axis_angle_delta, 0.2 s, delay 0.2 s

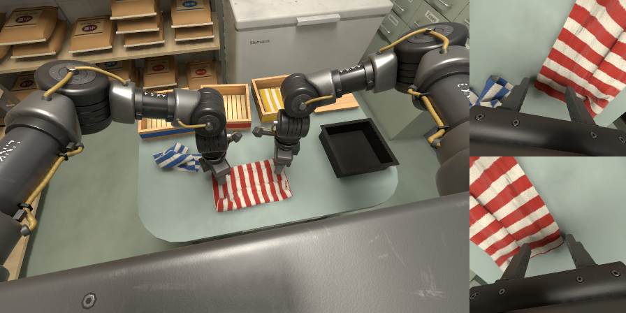R 427 -219 35, 0 0 -100, 95 -30 0, 62. L 422 -11 35, 1 0 -100, -95 -31 -1, 61. Camera 115 -12 682, 48 -9 -87, -18 -98 0

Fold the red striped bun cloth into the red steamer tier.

right position: 0.9 -0.6 0.2; rotation: 0.00 0.00 -1.00 16.3; gripper: 5.3
left position: 0.6 0.7 0.1; rotation: -0.03 0.00 1.00 16.8; gripper: 5.2
